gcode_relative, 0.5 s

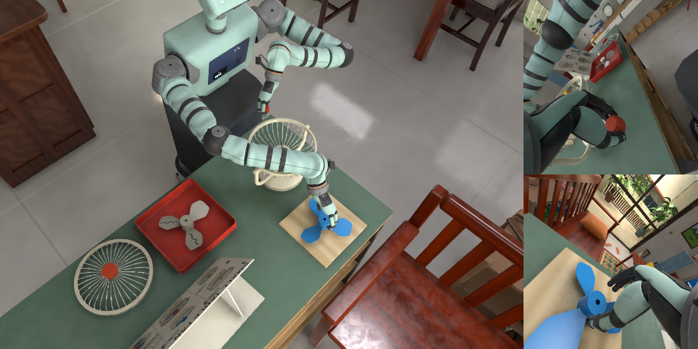R 741 -144 71, 0 0 -100, 96 -28 0, 56, tips 13 4 105, 18 73 105, 3 74 106. L 313 0 120, 1 0 -100, -41 91 0, 24, tips 13 -21 104, 18 -57 105, 3 -58 105. Base. Camera 1000 -688 1230, -38 37 -85, 69 72 1

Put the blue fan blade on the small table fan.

T1 G91 G1 X0.0 Y4.0 Z-24.6 A0.0 B0.0 C0.0 S43.0
T1 M100 (thumb) 0.0 6.6 0.1
T1 M100 (index) 0.0 -8.7 0.0
T1 M100 (middle) 0.0 -8.9 0.1
T2 G91 G1 X0.0 Y0.0 Z0.0 A0.0 B0.0 C0.0 S9.4
T2 M100 (thumb) 1.1 -0.8 -0.6
T2 M100 (index) 0.1 -1.0 0.0
